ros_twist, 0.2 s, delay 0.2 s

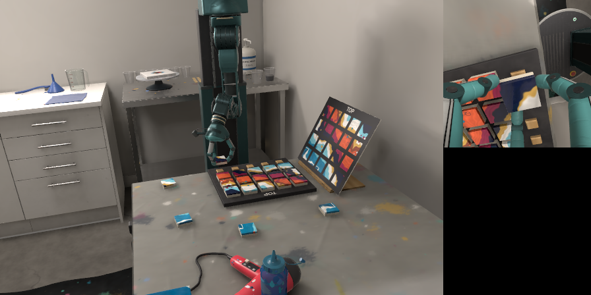R 313 -107 81, 0 0 -100, -74 67 0, 58, tips 0 -37 152, 32 18 152, -32 19 152. Base. Camera 1732 -322 705, -92 15 -37, 18 98 -6

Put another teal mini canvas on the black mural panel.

twist: {linear: {x: 0.001, y: 0.000, z: -0.083}, angular: {x: 0.03, y: 0.00, z: -0.03}}
gripper: {position: 0.043}
thumb: {thumb_x: 0.000, thumb_y: 0.000, thumb_z: 0.000}
index: {index_x: 0.000, index_y: 0.000, index_z: 0.000}
middle: {middle_x: 0.000, middle_y: 0.000, middle_z: 0.000}
cmd_vel: {linear: {x: 0.000, y: 0.000}, angular: {z: 0.00}}
